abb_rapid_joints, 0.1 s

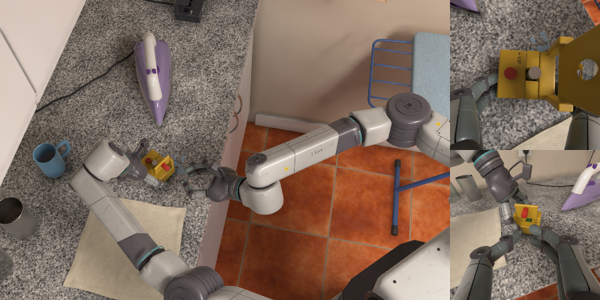R joints 86 -6 -88 77 -160 57 -19, 613 285 95, 78 45 -43, 50 -87 0, 13, tips 0 -16 145, 12 15 146, -12 15 146. L joints 69 34 -35 40 -110 91 -171, 721 353 22, 11 -40 -91, -96 -26 0, 84, tips 0 52 146, 12 -49 146, -12 -48 146. Torso joints 260. Camera 55 519 1289, 42 -26 -87, -55 -84 -1
T_ROB_R: MoveAbsJ [86.0,-5.6,-87.9,76.9,-159.8,56.5,-19.0], vmax, fine, tool0;
T_ROB_R: g_MoveTo 13.4;
T_ROB_R: Set_thumb [0.0,-15.8,145.5];
T_ROB_R: Set_index [11.5,14.7,146.5];
T_ROB_R: Set_middle [-11.5,14.7,146.5];
T_ROB_L: MoveAbsJ [68.9,34.1,-34.5,40.1,-109.6,90.8,-171.0], vmax, fine, tool0;
T_ROB_L: g_MoveTo 83.5;
T_ROB_L: Set_thumb [0.0,52.3,145.6];
T_ROB_L: Set_index [11.5,-48.6,146.5];
T_ROB_L: Set_middle [-11.5,-48.1,146.4];
Set_torso [260.1];

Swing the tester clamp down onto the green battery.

T_ROB_R: MoveAbsJ [87.0,-7.2,-89.7,72.3,-158.8,52.9,-18.3], vmax, fine, tool0;
T_ROB_R: g_MoveTo 13.3;
T_ROB_R: Set_thumb [0.0,-15.8,145.8];
T_ROB_R: Set_index [11.5,15.0,146.9];
T_ROB_R: Set_middle [-11.5,15.0,146.9];
T_ROB_L: MoveAbsJ [68.9,34.1,-34.5,40.0,-109.7,90.7,-171.0], vmax, fine, tool0;
T_ROB_L: g_MoveTo 79.9;
T_ROB_L: Set_thumb [0.0,50.3,146.1];
T_ROB_L: Set_index [11.5,-42.5,146.5];
T_ROB_L: Set_middle [-11.5,-42.0,146.3];
